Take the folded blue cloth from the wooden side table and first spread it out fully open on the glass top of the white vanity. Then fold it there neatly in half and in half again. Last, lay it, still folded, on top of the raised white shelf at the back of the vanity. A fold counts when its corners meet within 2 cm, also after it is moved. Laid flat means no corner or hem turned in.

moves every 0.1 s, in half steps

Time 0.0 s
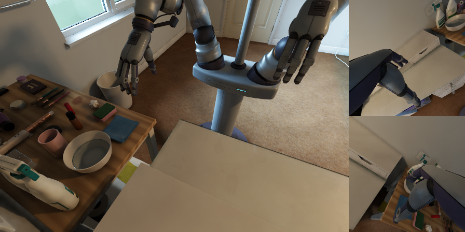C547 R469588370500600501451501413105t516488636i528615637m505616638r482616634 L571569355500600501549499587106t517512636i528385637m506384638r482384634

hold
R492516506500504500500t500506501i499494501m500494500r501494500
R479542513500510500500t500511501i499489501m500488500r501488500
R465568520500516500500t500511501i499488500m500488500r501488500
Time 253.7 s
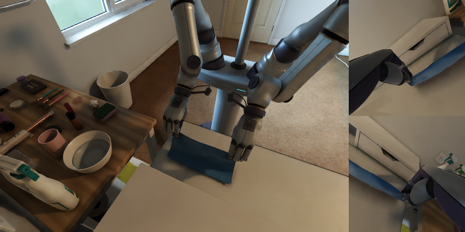C547 R495640354491598483456480412000t517540637i523554638m506552638r488553633 L545640329491598483544519588000t516454638i523442639m506443639r488447633

R520546541516500493500 L520544541516500491500
R516546537516500493500 L518546535516500491500
R516546533516500491500 L516546531514500491500
R515542527514500491500 L515540527514500493500
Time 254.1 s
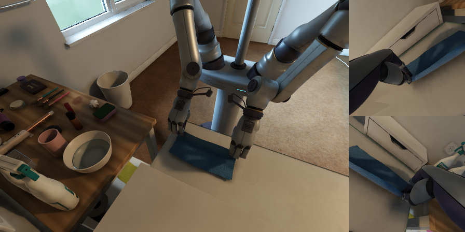C547 R500650362497600494455494411000t517540637i523554638m506552638r488553633 L549650337497600494545506589000t516454638i523441639m506443639r488447633

R511532521512500495500 L511532521512500495500
R505518510 L505518510506500496500
R502506504502500498500
hold
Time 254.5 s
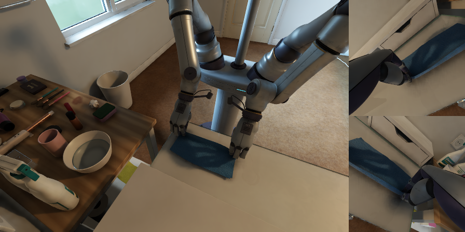C547 R501654365500600500455500411000t517540637i523554638m506552638r488553633 L550654341500600500545500589000t516454638i523441639m505443639r488447633

R500500500
hold
Rt503531487i498481492m500491495 Lt504467485i498521491m500511494
R500498500t502520492i500496498m500500497r499507501 Lt503482493i500505498m500498499r499490502
Rt501499498i501512501m500513500r498518502 L500500500t501512500i502484501m500478501r498474503
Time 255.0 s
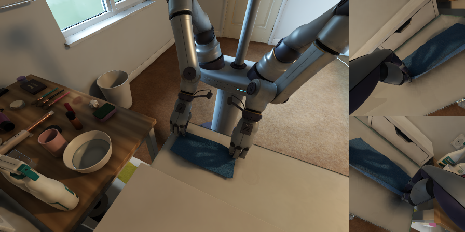C547 R501654365500600500455500411000t517541637i523554638m506553638r488554634 L550654341500600500545500589000t516454638i523441639m505442639r488445634

R500496502t500482500i502523501m500525502r497528502 L502498502t501534500i503466500m500470500r497466501
R502496502t499476501i502524499m500526501r498519500 L502494502t501539500i503469498m500469499r498475499
R502496504t499483501m500516499r499508498 L502494504t500528499i502483498m500483498r499489498
R502496506r500504498 L502496506t500511498i501494498m500492498r499491498
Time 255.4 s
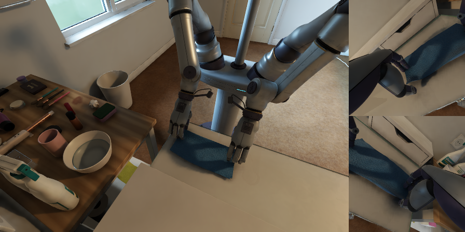C547 R502653366500600500455500411042t516522637i525580638m505581638r486579635 L551654341500600500545500589065t517488637i526408638m506407639r485411635

R504496506 L504496506
R504498506 L504498506t500501500
R504498506 L504498506
R504500506 L502500506
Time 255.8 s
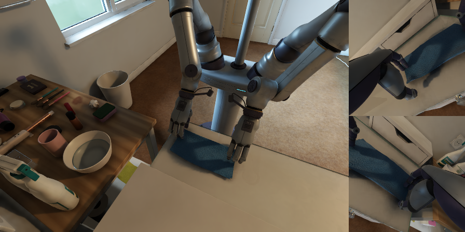C547 R502653367500600500455500411045t516521637i525582638m505582638r485582633 L552653343500600500545500589070t517492637i526406638m506405638r484405634

R504500506 L502500506
R502496506 L504496506
R502480504 L504480504
R502466502 L500464500
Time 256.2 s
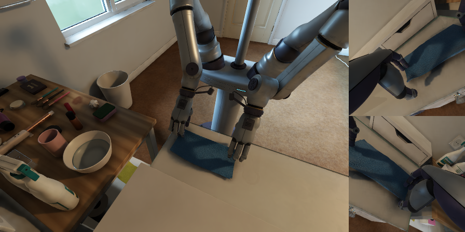C547 R503651369500600500455500411045t516521637i525582638m506582638r485582633 L552651344500600500545500589070t516492637i526406638m505405638r484405634

R496456494 L496454494
R491452484 L493450486
R489458479 L489456479
R489470479 L489466479
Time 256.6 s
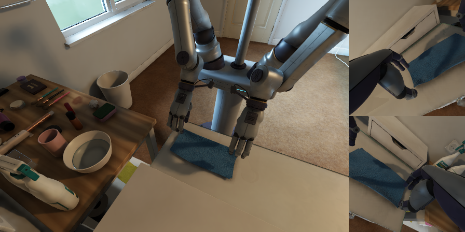C547 R501641366500600500455500411045t516521637i525582638m506582638r485582633 L551641341500600500545500589070t516492637i526406638m505405638r484405634

R493484488 L493482486
R498494496
Ri500499500
hold
L498500500
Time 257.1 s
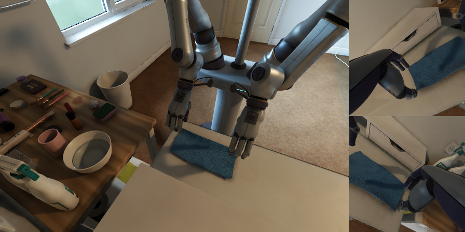C547 R501639364500600500455500411044t516521637i525581638m506582638r485582633 L550639339500600500545500589070t516492637i526406638m505405638r484405634

R496496504496498504500 L490504501
R494488506490496507500 L480506505500502500500
R492482506486494507500 L470508506
R490480507484494505500 L464510506500502500500
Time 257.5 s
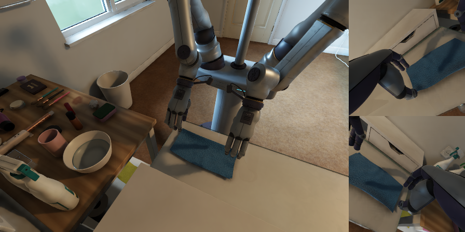C547 R499637365496600493458492410044t516521637i525581638m505582638r485582633 L546640340500600500546500589070t516492637i526406638m506405638r484405634

R486478509482494503500 L460514508
R483472511480492499500 L458514508498502502500
R477472511480492495500 L456514508
R473474513482492493500 L456512508500502500500
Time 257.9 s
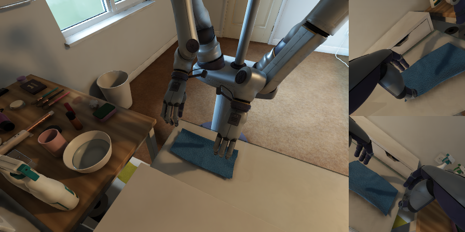C547 R495631366498598479462479410044t516521637i525581638m505582638r485582633 L537643342500600499547501588070t516492637i526406638m505405638r484405634

R469478512483494489500 L453512510500504500500
R465480514485496483500 L455514510
R463484514487496479500 L458516508498502502500
R463488512489496477500 L462516506498502502500
